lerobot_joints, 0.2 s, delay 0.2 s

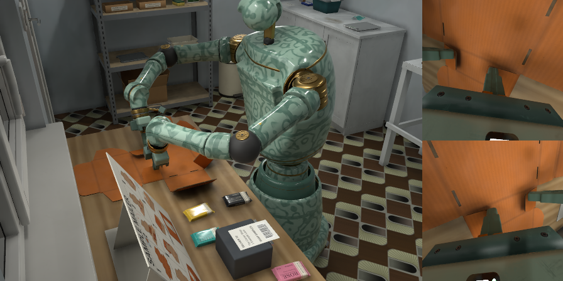R joints 99 33 -96 86 -96 69 -152, 581 -85 32, 0 45 -89, -1 89 45, 0. L joints 91 25 -85 83 -112 79 -148, 583 38 29, 1 -41 -91, -1 91 -41, 0. Torso joints 193. Base. Camera 855 1195 827, -33 -79 -51, -92 39 -1
{"right_j1.pos": 98.5, "right_j2.pos": 33.3, "right_j3.pos": -96.4, "right_j4.pos": 86.3, "right_j5.pos": -96.3, "right_j6.pos": 68.9, "right_j7.pos": -152.1, "right_grip.pos": 0, "left_j1.pos": 90.8, "left_j2.pos": 25.3, "left_j3.pos": -84.6, "left_j4.pos": 82.6, "left_j5.pos": -111.7, "left_j6.pos": 79.0, "left_j7.pos": -148.0, "left_grip.pos": 0, "t1.pos": 193.4, "forward.pos": 0.0, "left.pos": 0.0, "turn_left.pos": 0.0}

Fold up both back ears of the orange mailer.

{"right_j1.pos": 109.2, "right_j2.pos": 32.4, "right_j3.pos": -100.9, "right_j4.pos": 88.7, "right_j5.pos": -100.1, "right_j6.pos": 80.4, "right_j7.pos": -150.2, "right_grip.pos": 14, "left_j1.pos": 101.8, "left_j2.pos": 24.7, "left_j3.pos": -89.9, "left_j4.pos": 84.1, "left_j5.pos": -113.4, "left_j6.pos": 90.9, "left_j7.pos": -147.8, "left_grip.pos": 14, "t1.pos": 193.5, "forward.pos": 0.0, "left.pos": 0.0, "turn_left.pos": 0.0}
